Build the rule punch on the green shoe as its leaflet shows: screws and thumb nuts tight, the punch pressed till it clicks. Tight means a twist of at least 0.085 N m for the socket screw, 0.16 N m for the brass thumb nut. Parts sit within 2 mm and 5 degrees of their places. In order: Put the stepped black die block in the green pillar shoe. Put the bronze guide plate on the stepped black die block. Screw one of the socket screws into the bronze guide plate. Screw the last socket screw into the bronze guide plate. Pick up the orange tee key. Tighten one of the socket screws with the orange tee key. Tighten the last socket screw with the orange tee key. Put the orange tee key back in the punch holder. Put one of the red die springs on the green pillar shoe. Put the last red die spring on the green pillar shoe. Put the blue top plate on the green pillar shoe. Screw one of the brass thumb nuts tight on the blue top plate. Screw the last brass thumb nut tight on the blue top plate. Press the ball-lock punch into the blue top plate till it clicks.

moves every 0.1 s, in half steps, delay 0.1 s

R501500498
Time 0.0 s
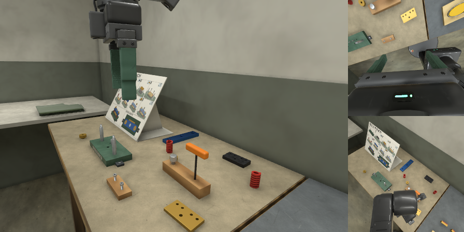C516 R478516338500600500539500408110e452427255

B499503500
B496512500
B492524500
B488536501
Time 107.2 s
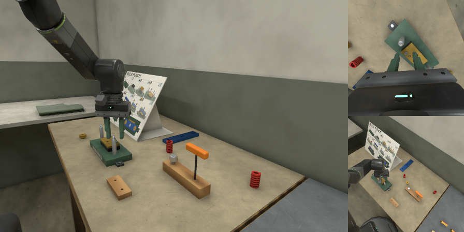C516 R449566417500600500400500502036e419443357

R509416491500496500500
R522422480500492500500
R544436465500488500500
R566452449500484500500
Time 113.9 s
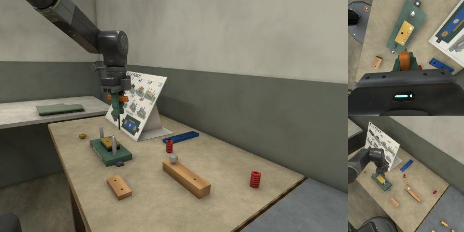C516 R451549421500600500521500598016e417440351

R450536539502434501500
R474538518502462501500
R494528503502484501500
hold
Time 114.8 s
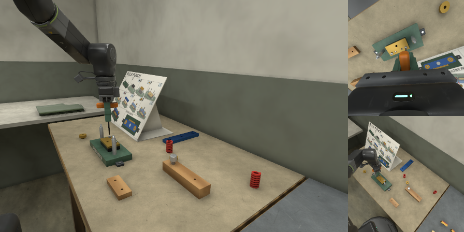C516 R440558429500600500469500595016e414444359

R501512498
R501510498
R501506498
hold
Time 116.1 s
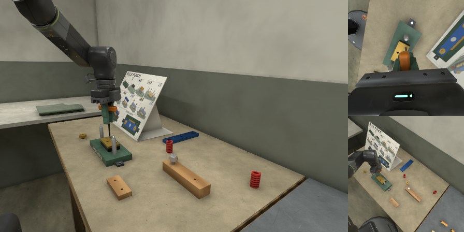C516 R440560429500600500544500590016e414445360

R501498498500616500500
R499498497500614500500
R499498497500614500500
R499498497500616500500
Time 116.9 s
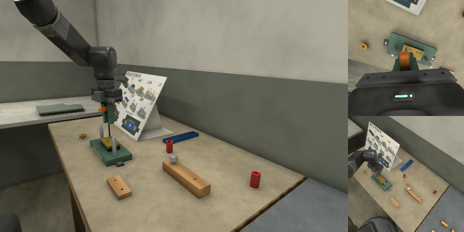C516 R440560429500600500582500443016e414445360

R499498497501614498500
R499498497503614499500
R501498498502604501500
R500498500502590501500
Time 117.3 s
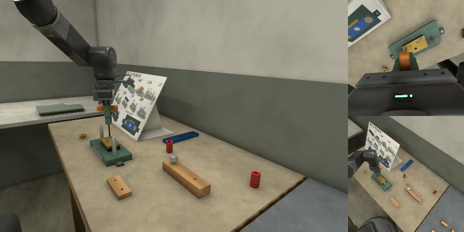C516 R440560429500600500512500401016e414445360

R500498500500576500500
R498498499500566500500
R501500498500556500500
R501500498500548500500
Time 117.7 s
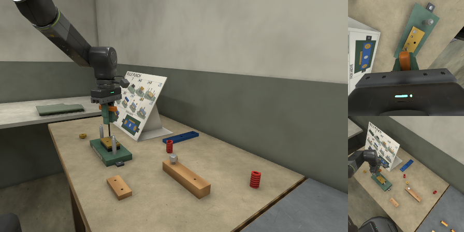C516 R440560429500600500456500410016e414445361

R501500498500538500500
R499500497501530498500
hold
R501500498500508500500
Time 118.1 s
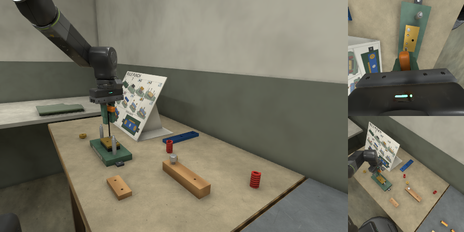C516 R440560429500600500433500426016e414445360

hold
hold
R501500498500492500500
R501496498500480500500
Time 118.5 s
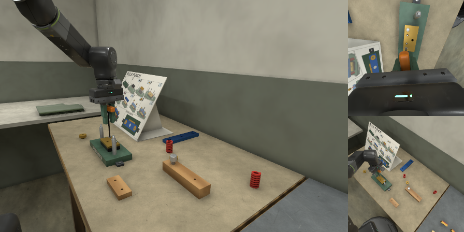C516 R440560429500600500432500427016e414445360

R501486498500466500500
R502474496501452498500
R503474490501430498500
R505482487500412500500
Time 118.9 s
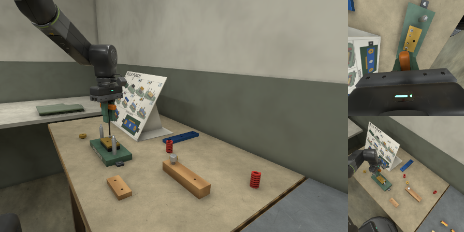C516 R440558429500600500451500413016e414444359

R508488486500402500500
R509490487500400500500
R508492486500400500500
R508494486500400500500
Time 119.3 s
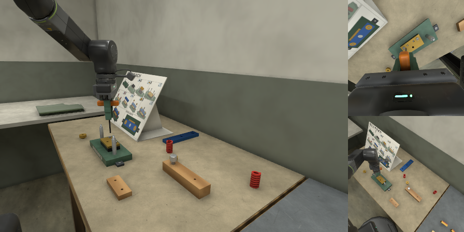C516 R442555427500600500519500402016e414442356

R507496488500398500500
R507496488498398499500
R507496488498400499500
R507496488500400500500
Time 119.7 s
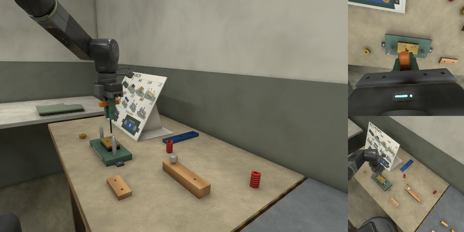C516 R444554424500600500586500449016e415441354

R507496488500398500500
R507496488500398500500
R508496489500400500500
R509498487500400500500
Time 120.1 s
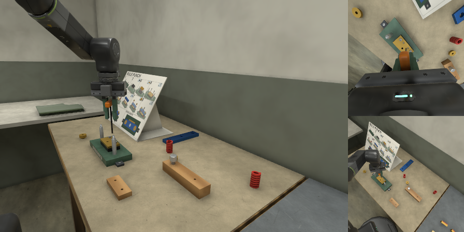C516 R445554423500600500599500512016e416441353

R508498486500398500500
R507498488500398500500
R508498486500400500500
R509500484500400500500
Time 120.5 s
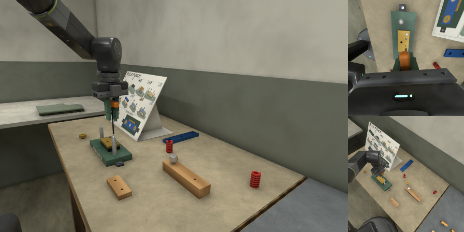C516 R447554420500600500564500577016e416440352

R509502484500398500500
R508508486500402500500
R506516489500424500500
R504520493503452499500
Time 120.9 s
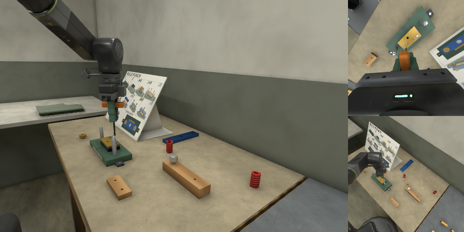C516 R449555418500600499495501600016e417440351

R502512496503476499500
R499502497500492500500
hold
R498498499500500500500
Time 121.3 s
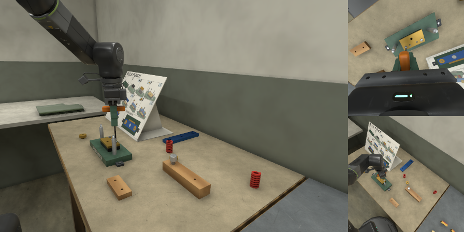C516 R449557417500600500472500596016e418440352

hold
R501504498
R501510498
R499512497500498500500
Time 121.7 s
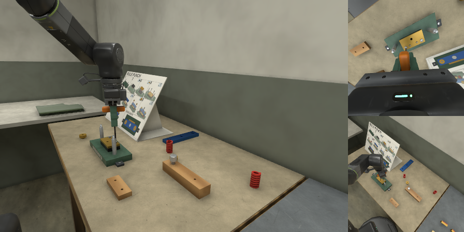C516 R449558417500600500472500596016e418441352

R499510497
hold
hold
hold
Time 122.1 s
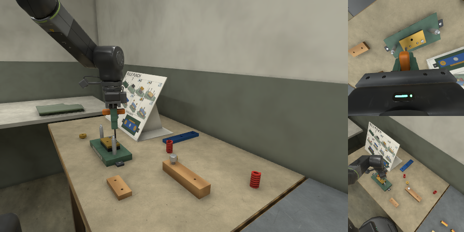C516 R449560417500600500471500596016e418441354

R499498497502548501500
R499498497502596501500
R499498497500614500500
R498498499500616500500
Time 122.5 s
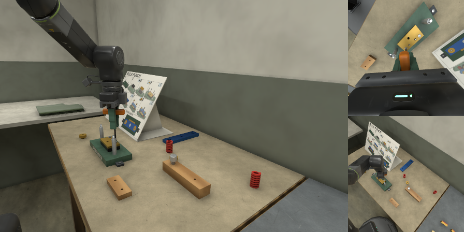C516 R449560417500600500527500596016e418441353

R499498497500616500500
R499498497500616500500
R499498497500616500500
R499498497500616500500
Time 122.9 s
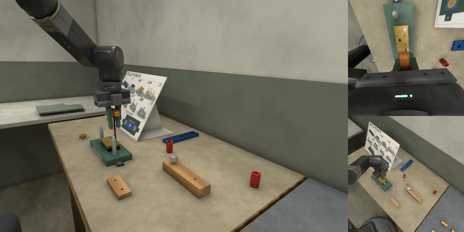C516 R449560417500600500586500552016e418441353

R499498497501614503500
R501498498501614503500
R498498499499616502500
R498498499500616500500
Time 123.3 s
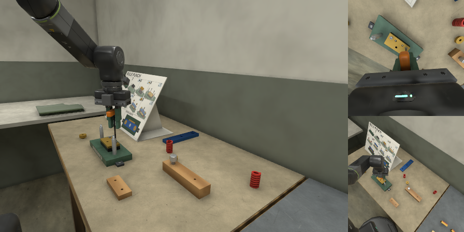C516 R449560417500600500595500469016e418441353

R498498499500616500500
R499498497502616501500
R499498497502616501500
R498498499502614501500
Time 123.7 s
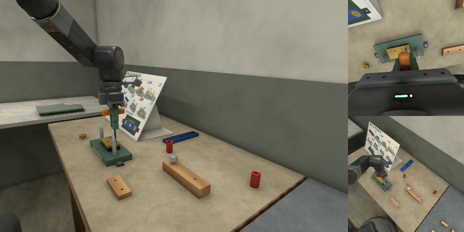C516 R449560417500600500528500404016e418441353

R500498500499602502500
R500498500500590500500
R499498497502578501500
R499498497502566501500
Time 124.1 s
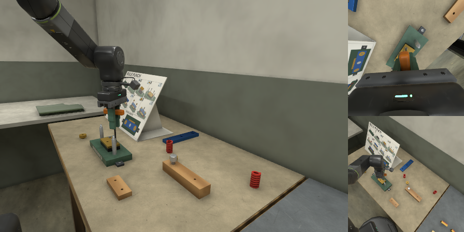C516 R449560417500600499468499405016e418442354

R498498499500556500500
R498498499500546500500
R498498499500536500500
R501498498502528501500
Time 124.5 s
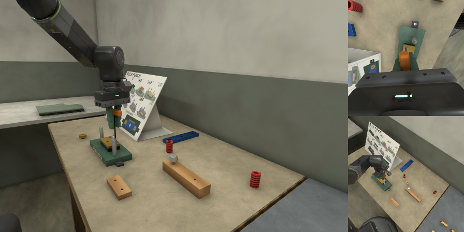C516 R449560417500600500436500423016e418441354

R501498498502518501500
hold
hold
R498498499500492500500
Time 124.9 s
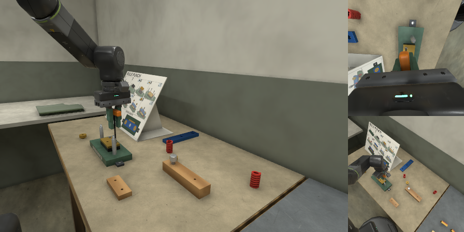C516 R449560417500600500429500429016e418441354

R498496499500482500500
R502480496500486500500
R507462492
R523456478
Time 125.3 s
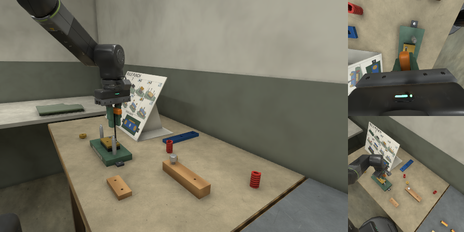C516 R450558417500600500435500424016e418441353

R541462465500502500500
R559474454500506500500
R570482447500508500500
R581492439498508499500
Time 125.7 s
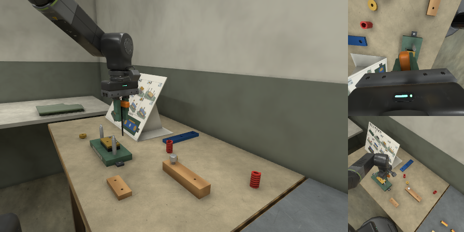C516 R459551410499600500433500426016e420438346

R585498435499508497500
R589500432501510498500
R590502430500510500500
R591502428498510499500
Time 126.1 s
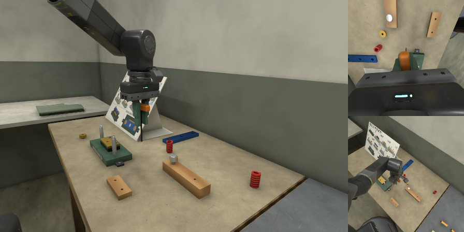C516 R478550396500600501428500430016e427437341

R590504430498510499500
R587504431500510500500
R586506433501510498500
R583510435499508497500
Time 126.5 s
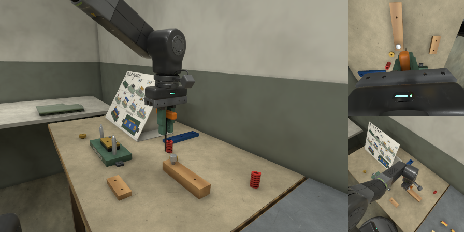C516 R498552382499600501423500436016e437438338

R575516441498508499500
R566528449498506499500
R551540460501504498500
R528540477501502498500
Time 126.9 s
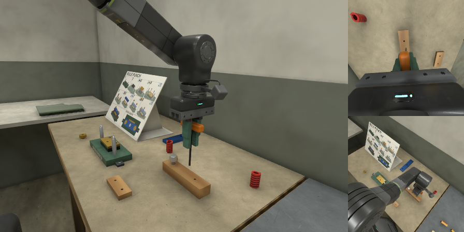C516 R515558370499600500420500440016e450443336

R510532490
R499518497
hold
R498498499500502500500
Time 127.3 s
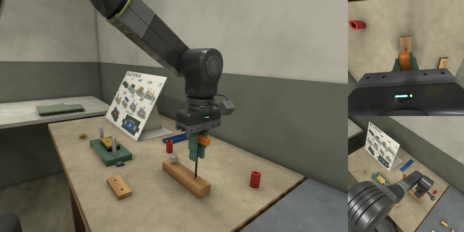C516 R516563369500600500420500440016e452444338

R498498499
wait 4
R498498499
hold
hold
R496504500
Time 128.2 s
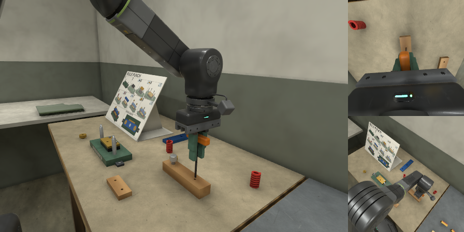C516 R516563369500600500419500441016e452444338

R496510500
R497512501
R498510499
hold
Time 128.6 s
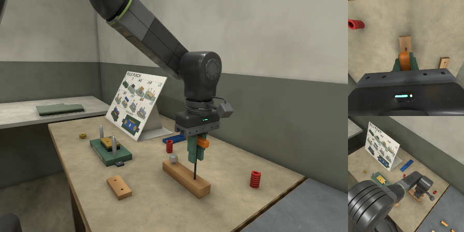C516 R516564369500600500419500441016e453445338

hold
R498494499
R498486499
R498488499
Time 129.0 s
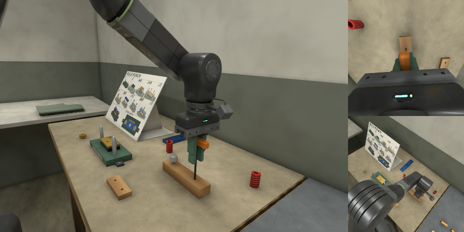C516 R516565369500600500419500441016e453445339

R498492499
R499498497
R499504497
R498508499
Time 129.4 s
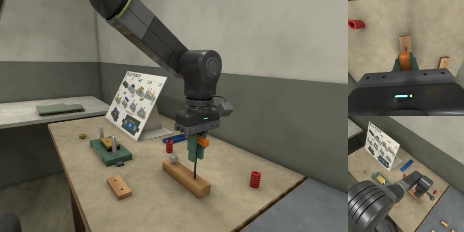C516 R516564369500600500419500441016e452445338

R498508499
hold
hold
hold
